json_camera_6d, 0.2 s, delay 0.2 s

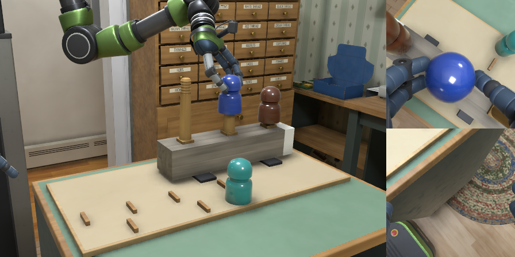R -377 105 775, 55 82 13, -13 24 -96, 126, tips 0 -75 146, 12 74 147, -12 74 147. L 88 -106 1007, 46 89 3, -50 28 -82, 44, tips 0 31 145, 12 -30 146, -12 -31 146. Base. Camera 433, 2 -95 -32
{"right": {"position": [-0.377, 0.105, 0.775], "rotation": [0.824, -0.513, -0.241, -0.130, 0.242, -0.961], "gripper": 0.126, "thumb": [0.000, -0.075, 0.146], "index": [0.012, 0.074, 0.147], "middle": [-0.012, 0.074, 0.147]}, "left": {"position": [0.088, -0.106, 1.007], "rotation": [0.736, -0.363, -0.571, -0.498, 0.280, -0.821], "gripper": 0.044, "thumb": [0.000, 0.031, 0.145], "index": [0.012, -0.030, 0.146], "middle": [-0.012, -0.031, 0.146]}, "base": [0.000, 0.000, 0.000]}

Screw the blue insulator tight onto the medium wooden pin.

{"right": {"position": [-0.376, 0.105, 0.775], "rotation": [0.824, -0.513, -0.241, -0.130, 0.242, -0.961], "gripper": 0.126, "thumb": [0.000, -0.075, 0.146], "index": [0.012, 0.074, 0.147], "middle": [-0.012, 0.074, 0.147]}, "left": {"position": [0.088, -0.106, 1.005], "rotation": [0.810, -0.424, -0.406, -0.297, 0.301, -0.906], "gripper": 0.052, "thumb": [0.000, 0.036, 0.145], "index": [0.012, -0.034, 0.146], "middle": [-0.012, -0.035, 0.146]}, "base": [0.000, 0.000, 0.000]}
